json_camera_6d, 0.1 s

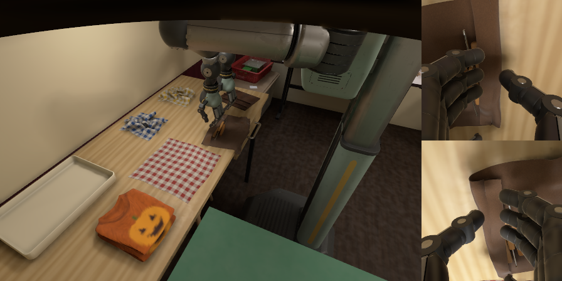R 62 -172 1122, -1 76 65, 89 30 -34, 16, tips 0 -17 145, 23 16 146, 0 16 146, -23 15 147. L -3 -88 1021, -2 76 64, -89 -31 34, 16, tips 0 17 145, 23 -16 146, 0 -16 147, -23 -16 147. Base. Camera 1446, 1 -77 -64
{"right": {"position": [0.062, -0.172, 1.122], "rotation": [0.454, -0.571, 0.684, 0.891, 0.301, -0.340], "gripper": 0.016, "thumb": [0.000, -0.017, 0.145], "index": [0.023, 0.016, 0.146], "middle": [0.000, 0.016, 0.146], "ring": [-0.023, 0.015, 0.147]}, "left": {"position": [-0.003, -0.088, 1.021], "rotation": [-0.458, 0.567, -0.685, -0.889, -0.308, 0.340], "gripper": 0.016, "thumb": [0.000, 0.017, 0.145], "index": [0.023, -0.016, 0.146], "middle": [0.000, -0.016, 0.147], "ring": [-0.023, -0.016, 0.147]}, "base": [0.000, 0.000, 0.000]}

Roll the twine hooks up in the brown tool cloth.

{"right": {"position": [0.061, -0.169, 1.124], "rotation": [0.454, -0.572, 0.683, 0.890, 0.327, -0.318], "gripper": 0.016, "thumb": [0.000, -0.017, 0.145], "index": [0.023, 0.017, 0.146], "middle": [0.000, 0.017, 0.146], "ring": [-0.023, 0.015, 0.147]}, "left": {"position": [-0.005, -0.086, 1.022], "rotation": [-0.458, 0.562, -0.689, -0.887, -0.334, 0.318], "gripper": 0.016, "thumb": [0.000, 0.018, 0.145], "index": [0.023, -0.016, 0.146], "middle": [0.000, -0.015, 0.146], "ring": [-0.023, -0.016, 0.146]}, "base": [0.000, 0.000, 0.000]}
